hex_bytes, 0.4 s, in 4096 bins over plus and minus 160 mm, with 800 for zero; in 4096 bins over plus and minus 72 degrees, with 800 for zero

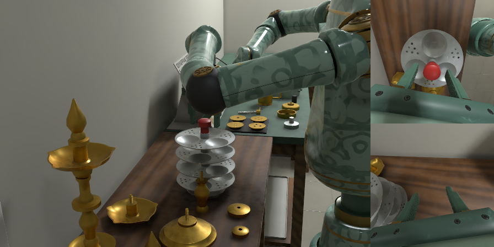R 49 427 1314, -63 77 -7, -10 0 100, 60. L 39 385 1111, 0 100 0, 89 0 -46, 60. Base. Camera 593, -1 33 94, 100 4 0

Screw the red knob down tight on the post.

8008008008008008007395D5800639800800800744800800800
